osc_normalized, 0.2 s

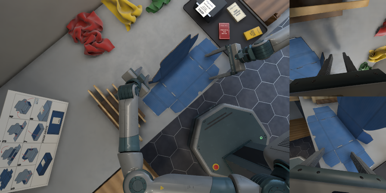R 541 34 779, 25 59 -77, 92 -39 0, 110. L 687 348 805, 30 -46 -84, 95 21 23, 42. Base. Camera 492 464 1858, 9 -6 -99, -52 -85 0

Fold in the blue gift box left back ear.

[0.000, 0.000, 0.000, 0.000, 0.000, 0.000, -0.72, 0.000, 0.000, 0.000, 0.000, 0.000, 0.000, 0.34, 0.000, 0.000, 0.000]
